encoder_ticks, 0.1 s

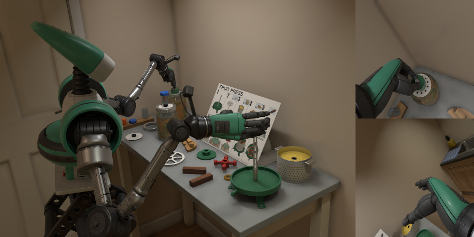R joints -3 47 48 129 -121 55 -93, 468 -426 412, 80 58 -15, 59 -81 7, 96, tips 15 -12 123, 21 106 124, 4 106 125, -13 107 122, -28 104 102. L joints 51 36 21 70 0 -85 33, 551 644 203, 23 -8 -97, -41 -91 -2, 1, tips 16 -35 124, 16 -58 125, 7 -45 63, -10 -43 56, -22 -42 51. Torso joints 280. Base. Camera 1 -1362 820, 25 90 -36, 95 -30 -8
2013,2578,2594,3513,666,2676,988,96,15,-12,123,21,106,124,4,106,125,-13,107,122,-28,104,102,2632,2457,2286,2841,2048,1075,2419,1,16,-35,124,16,-58,125,7,-45,63,-10,-43,56,-22,-42,51,280,0,0,2048

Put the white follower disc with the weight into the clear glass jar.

2013,2578,2594,3513,667,2676,988,96,15,-12,123,21,106,124,4,106,125,-13,107,122,-28,104,102,2604,2448,2297,2844,2050,1098,2424,0,17,-44,121,17,-49,123,7,-45,62,-10,-43,56,-21,-42,51,280,0,0,2048
